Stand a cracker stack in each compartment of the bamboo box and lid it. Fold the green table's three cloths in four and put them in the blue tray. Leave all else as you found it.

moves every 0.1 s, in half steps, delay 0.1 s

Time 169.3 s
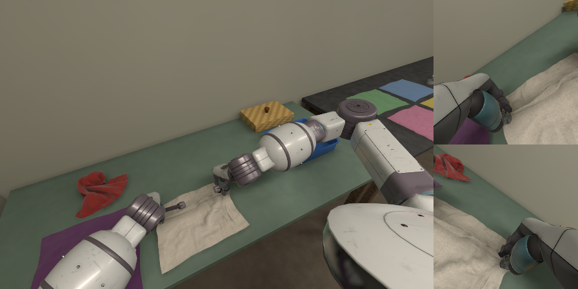C540 R497676383500600499454501589000t521548654i533563655m506563655e616609405 L437675354500600501546501411000t522450652i531433655m506437652e405618221

R500478500 L500480500
R500482500 L500484500
R500488500 L500490500
L499494502
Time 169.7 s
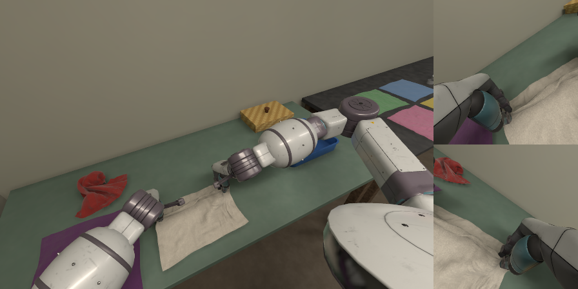C540 R497672383500600499454501589000t521548654i533563655m506563655e616607405 L437671354500600501546501411000t522450652i531433655m506437652e405616221

hold
hold
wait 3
L499502497
hold
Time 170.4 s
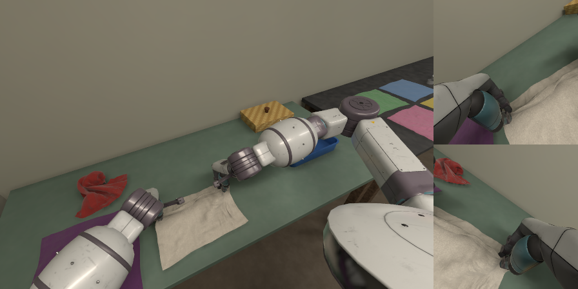C540 R497671383501600499454502589000t521548654i533563655m506563655e616606405 L437670354500600501546501411000t522450652i531433655m506437652e405616222

hold
hold
R499492502e498490499 L500492500
R499482502e503484499 L499482502
R499468502e499480497 L499468502
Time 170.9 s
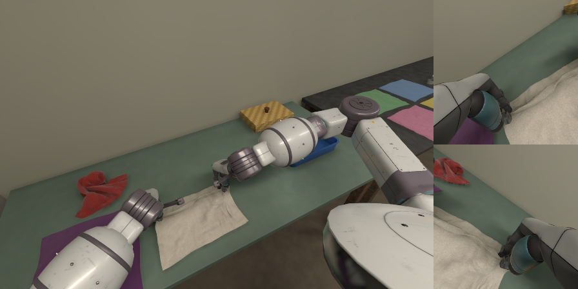C540 R497670383501600499454502589000t521548654i533563655m506563655e616606405 L437670353500600501546501411000t522450652i531433655m506437652e405616221

R501460503e504480498 L499458502
R501454503e502478497 L500452504
R501452503e502478497 L500450504
R500452504e502474497 L500452504
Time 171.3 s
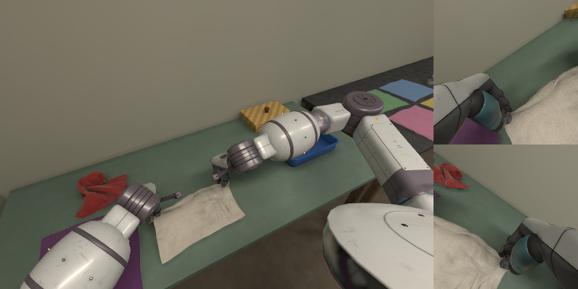C540 R497662383500600499454501589000t521548654i533563655m506563655e617601404 L437662354500600501546501411000t522450652i531433655m506437652e405613222

R498450506 L498450503
R500450504 L498450503
R500450504 L498448506e502474508
R501452510 L501452510
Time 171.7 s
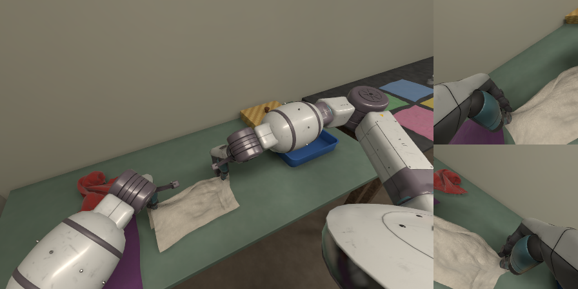C540 R497652384500600499454501589000t521548654i533563655m506563655e617596404 L437651355499600501546501411000t522450652i531433655m506437652e406609223

R502454516 L502452516
R504460527 L502458523
R504464534500502500500 L501462532
R507474540 L505472541
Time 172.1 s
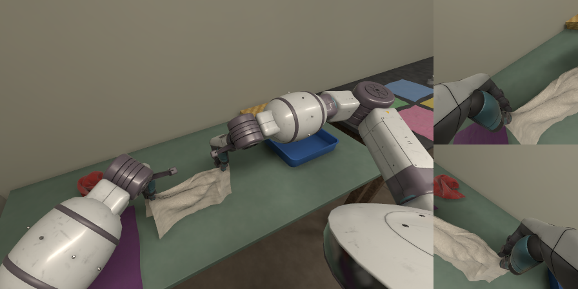C540 R497642387501600499454501589000t521548654i533563655m506563655e619592403 L437642358500600501546501411000t522450652i531433655m506437652e406605227

R510482544e521494497 L506480547500502500500
R510490547e525496497 L509488549
R511494550502500501500 L507494548
R511496550502502501500 L506498549e507488548
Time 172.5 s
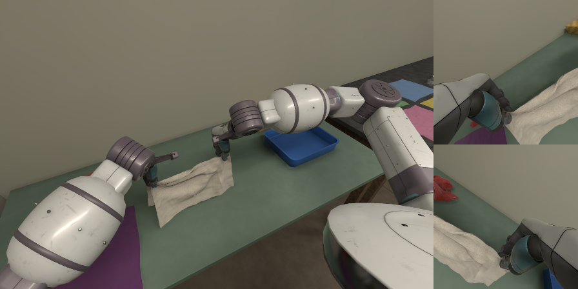C540 R499638396501600498455502589000t521548654i533563655m506563655e623591402 L438637367500600500545501411000t522450652i531433655m506437652e407602237

R509498549 L508498550
R509498549 L508496550
R509498549 L506496549500502500500
R511496550 L506498549
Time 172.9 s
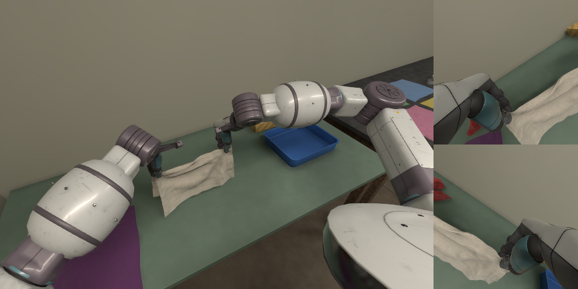C540 R501638407501600499456501590000t521548654i533563655m506563655e627593402 L440636377500600500545500411000t522450652i531433655m506437652e409601247

R512498548502502501500 L508498550
R510498547e516502498 L508498550
R509498549e513500499 L509498549e513490546
R511496550e511498498 L507498548
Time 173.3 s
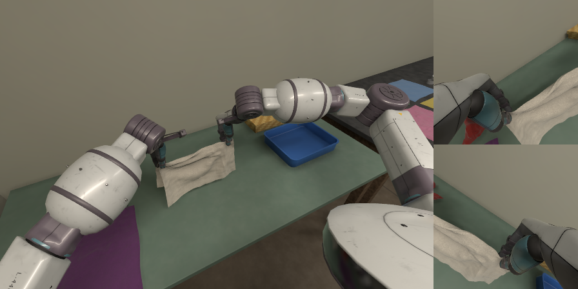C540 R503637417500600499456501590000t521548654i533563655m506563655e630594402 L441635388500600500544500410000t522450652i531433655m506437652e411600257

R511496550 L506494549502502501500
R510498547 L508496550
R510500547502502501500 L508500550
R509498546 L506500549
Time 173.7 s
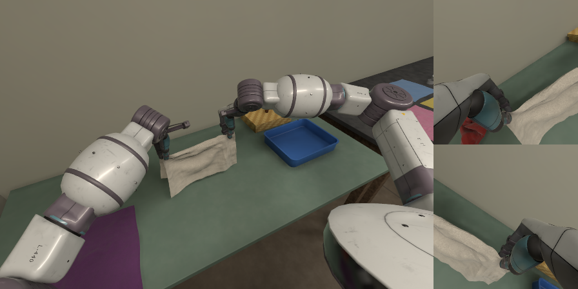C540 R505636428500600499456501590000t521548654i533563655m506563655e632595402 L443635398500600500543500410000t522450652i531433655m506437652e414599267

R509496546 L507498545
R508496539 L507496538
R507498530 L506498532500502500500
R505498522 L502498523
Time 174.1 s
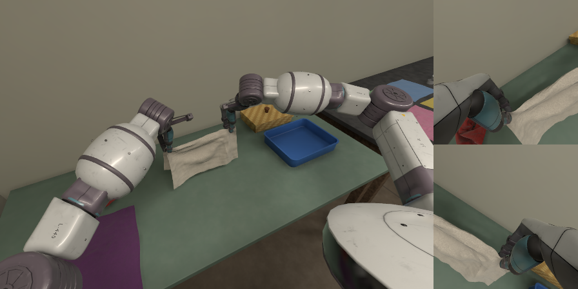C540 R507636437500600500457500590000t521548654i533563655m506563655e633596402 L445634408500600500543500410000t522450652i531433655m506437652e418599275

R502498516 L502500516
hold
hold
hold
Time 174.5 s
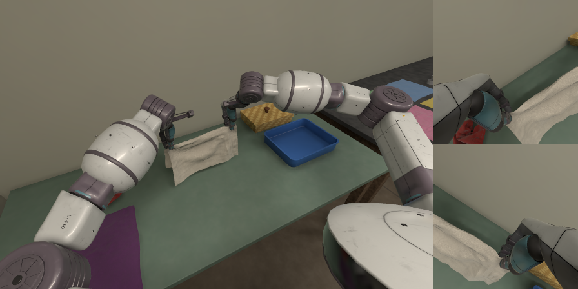C540 R507636441500600500457500590000t521548654i533563655m506563655e634597402 L445634412500600500542500409000t522450652i531433655m506437652e420599279

L500498500
hold
R502500501
L500498500
R500500500
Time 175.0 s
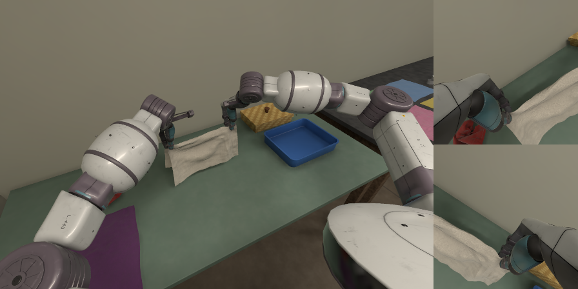C540 R507636440500600500457500590000t521548654i533563655m506563655e634597402 L445634412500600500542500409000t522450652i531433655m506437652e420599279

hold
hold
hold
hold
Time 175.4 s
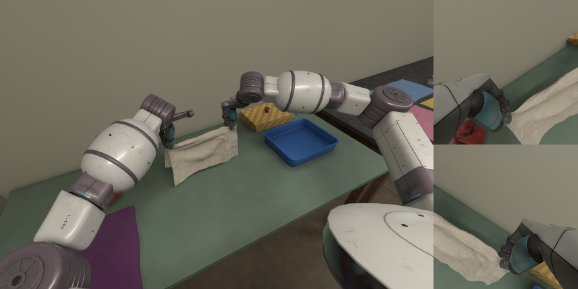C540 R507636440500600500457500590000t521548654i533563655m506563655e634597402 L445634412500600500542500409000t522450652i531433655m506437652e420599279

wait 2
R498500506 L497502508
R494502513 L493502515
R489506524e484494502 L489504524e510496518
R485508531 L486506529e511494519
R485504535 L483506534
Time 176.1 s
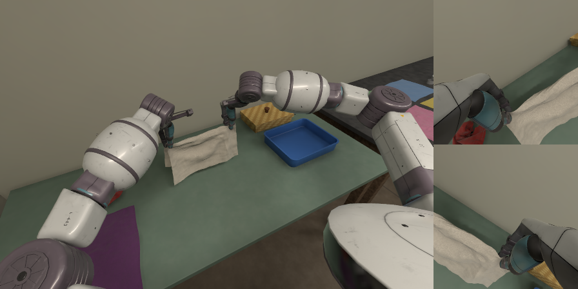C540 R506636443500600500457500590000t521548654i533563655m506563655e632596402 L444634414500600500542500409000t522450652i531433655m506437652e421599281

R485506535 L482508536
R483510537 L482510536
R486516534 L484512532
R493524515504500500500 L492522516503500502500
